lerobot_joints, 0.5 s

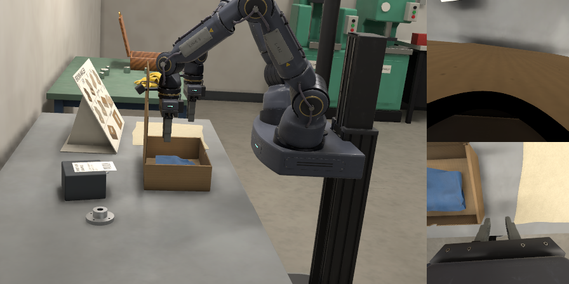R joints -25 34 -5 113 -24 44 33, 398 -87 939, 0 0 -100, 11 -99 0, 33. L joints -5 36 3 99 -28 51 32, 477 173 939, 0 0 -100, 10 -99 0, 33. Torso joints 546. Base. Camera 478 1729 1392, -9 -95 -28, -99 7 8
{"right_j1.pos": -25.1, "right_j2.pos": 33.6, "right_j3.pos": -5.0, "right_j4.pos": 112.8, "right_j5.pos": -23.8, "right_j6.pos": 43.6, "right_j7.pos": 33.0, "right_grip.pos": 30, "left_j1.pos": -4.7, "left_j2.pos": 36.0, "left_j3.pos": 3.0, "left_j4.pos": 99.3, "left_j5.pos": -28.4, "left_j6.pos": 51.1, "left_j7.pos": 32.5, "left_grip.pos": 30, "t1.pos": 546.5, "forward.pos": 0.0, "left.pos": 0.0, "turn_left.pos": 0.0}

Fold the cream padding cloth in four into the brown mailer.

{"right_j1.pos": -25.1, "right_j2.pos": 33.6, "right_j3.pos": -5.0, "right_j4.pos": 112.8, "right_j5.pos": -23.8, "right_j6.pos": 43.6, "right_j7.pos": 33.1, "right_grip.pos": 30, "left_j1.pos": -4.7, "left_j2.pos": 35.9, "left_j3.pos": 3.1, "left_j4.pos": 99.3, "left_j5.pos": -28.4, "left_j6.pos": 51.0, "left_j7.pos": 32.5, "left_grip.pos": 30, "t1.pos": 546.5, "forward.pos": -10.6, "left.pos": -132.2, "turn_left.pos": -6.1}
